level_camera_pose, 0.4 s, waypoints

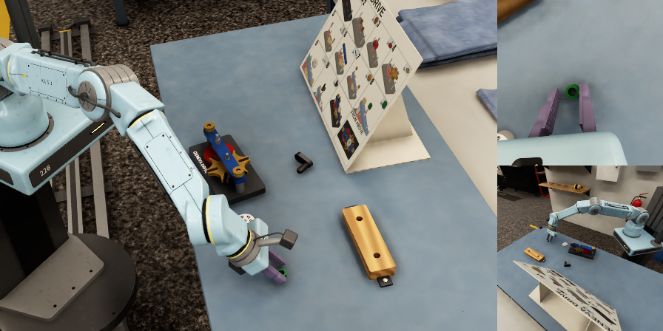R -19 1046 875, 59 81 0, -1 1 -100, 30. Camera 1064, -5 66 75, 100 7 0
R495761469559581500499501400030

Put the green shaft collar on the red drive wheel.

R495762469558581501499501400030
